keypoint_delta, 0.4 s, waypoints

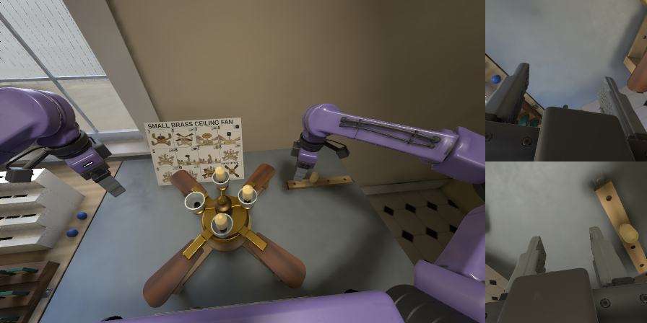R 198 445 353, 0 100 0, 29 0 96, 53. L -359 363 252, 0 100 0, 78 0 -63, 81. Base. Camera 674, 0 75 67, 100 0 0

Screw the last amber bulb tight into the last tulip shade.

R584563562556500507447499497 L500500500501499501501500501 B500500500
